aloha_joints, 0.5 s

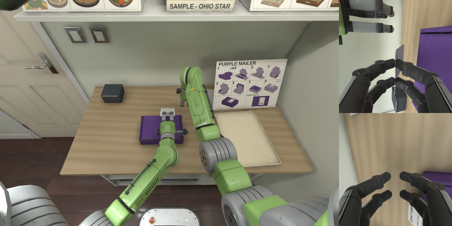R joints -13 17 43 49 141 109 -23, 674 -86 149, 35 0 -94, -94 1 -35, 14, tips 18 -15 147, 18 15 147, -18 15 147, -18 -15 147. L joints -38 -37 62 66 103 48 -123, 565 9 151, 96 0 -28, -28 -1 -96, 0, tips 19 5 145, 18 -6 146, -18 -6 146, -18 5 145. Torso joints 761. Base. Head 0 53. Camera 110 0 779, 60 0 -80, 0 -100 0
[-0.668, -0.650, 1.076, 1.157, 1.798, 0.843, -2.139, 0.00, 0.019, 0.005, 0.145, 0.018, -0.006, 0.146, -0.018, -0.006, 0.146, -0.018, 0.005, 0.145, -0.219, 0.301, 0.757, 0.862, 2.457, 1.898, -0.397, 0.11, 0.018, -0.015, 0.147, 0.018, 0.015, 0.147, -0.018, 0.015, 0.147, -0.018, -0.015, 0.147, 0.761, 0.000, 0.000, 0.000, 0.001, 0.923]

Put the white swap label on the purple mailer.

[-0.656, -0.628, 1.071, 1.135, 1.811, 0.830, -2.143, 0.00, 0.019, -0.006, 0.139, 0.018, 0.011, 0.136, -0.018, 0.011, 0.138, -0.018, -0.010, 0.137, -0.215, 0.334, 0.729, 0.835, 2.470, 1.876, -0.388, 0.11, 0.018, -0.015, 0.146, 0.018, 0.016, 0.147, -0.018, 0.015, 0.147, -0.018, -0.015, 0.147, 0.761, -0.065, -0.004, 0.034, 0.001, 0.923]
